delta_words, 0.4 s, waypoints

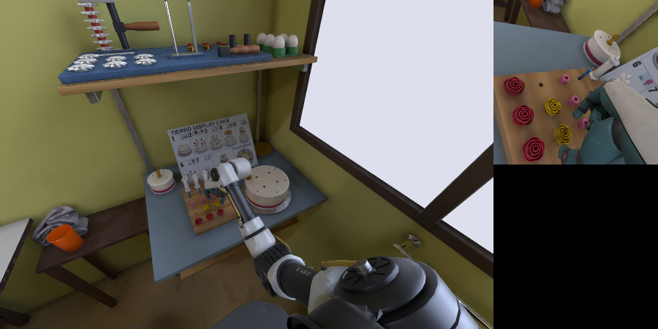R -132 611 491, 0 100 0, -92 0 38, 27, tips 15 18 124, 15 76 125, 6 44 74, -10 40 66, -21 39 60. Base. Head -32 40. Camera 699, 0 65 76, 100 0 0

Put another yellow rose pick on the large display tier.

R right 1 down 22 close 9t500505500i500493500m500500500r500500499l500500500 B500500500
